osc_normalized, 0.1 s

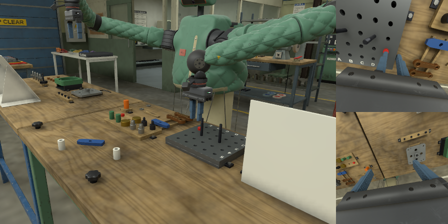R 736 -227 364, 0 0 -100, 0 -100 0, 110. L 554 465 76, 0 0 -100, 2 -100 0, 24. Base. Camera 1212 1076 382, -61 -73 -31, -77 64 1

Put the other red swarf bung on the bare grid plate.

[0.003, -0.006, -0.003, 0.000, 0.000, 0.000, -1.00, 0.054, -0.140, 0.013, -0.001, -0.001, -0.050, 0.45, 0.000, 0.000, 0.000]
